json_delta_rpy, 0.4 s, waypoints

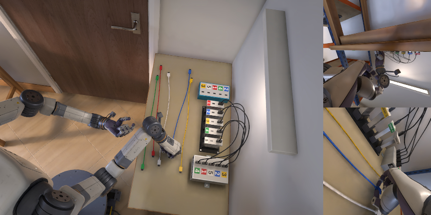R 487 -420 811, -36 -12 -93, 31 -95 0, 3, tips 17 34 106, 19 60 108, 6 44 65, -10 40 58, -21 40 53. L 509 -184 887, 43 -48 76, 34 87 36, 10, tips 15 -29 124, 15 -64 126, 6 -44 74, -10 -41 67, -21 -39 59. Base. Camera 207 -480 2000, 37 17 -91, 50 -86 4

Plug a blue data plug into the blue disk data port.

{"right": {"position": {"x": 0.1, "y": -0.1, "z": 0.8}, "rotation": {"roll": 0.0, "pitch": 0.0, "yaw": -0.7}, "grip": 0.00, "thumb": {"thumb_x": 0.9, "thumb_y": 5.8, "thumb_z": -2.5}, "index": {"index_x": 1.0, "index_y": -5.9, "index_z": -3.5}, "middle": {"middle_x": 0.0, "middle_y": 1.0, "middle_z": -2.0}, "ring": {"ring_x": -0.1, "ring_y": 0.9, "ring_z": -1.6}, "little": {"little_x": -0.2, "little_y": 1.5, "little_z": -1.7}}, "left": {"position": {"x": 0.4, "y": -0.7, "z": 0.2}, "rotation": {"roll": 0.4, "pitch": 0.0, "yaw": -0.4}, "thumb": {"thumb_x": 0.8, "thumb_y": 0.1, "thumb_z": 0.1}, "index": {"index_x": 0.0, "index_y": 0.3, "index_z": 0.4}, "middle": {"middle_x": -0.4, "middle_y": -0.1, "middle_z": -0.4}, "ring": {"ring_x": 0.0, "ring_y": -0.1, "ring_z": -0.1}, "little": {"little_x": 0.7, "little_y": 0.0, "little_z": -0.7}}}
